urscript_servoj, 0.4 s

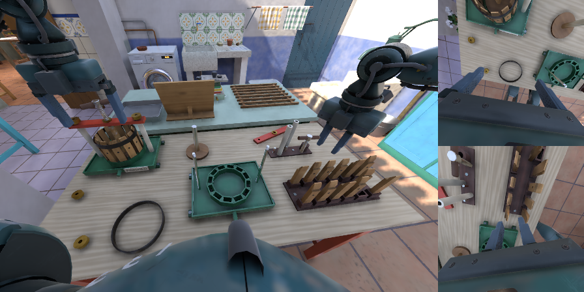R joints 127 49 -124 102 -68 82 -86, 455 -263 226, -1 -1 -100, -77 -64 1, 31. L joints 146 67 -124 110 -64 103 -125, 369 337 320, -2 1 -100, 26 -96 -2, 110. Torso joints 335. Base. Head 7 43. Camera 112 10 508, 73 9 -68, 12 -99 0
servoj([2.2141, 0.8606, -2.1596, 1.7757, -1.1930, 1.4395, -1.4943]) # right
rq_move(182) # right
servoj([2.5559, 1.1640, -2.1562, 1.9187, -1.1208, 1.7929, -2.1848]) # left
rq_move(0) # left
set_torso([0.335])
set_base([0.000, 0.000, 0.0000])
set_head([0.1232, 0.7495])

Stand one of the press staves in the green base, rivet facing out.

servoj([2.1584, 0.8148, -2.1709, 1.8084, -1.2212, 1.3577, -1.1205]) # right
servoj([2.5554, 1.1646, -2.1567, 1.9200, -1.1216, 1.7917, -2.1843]) # left
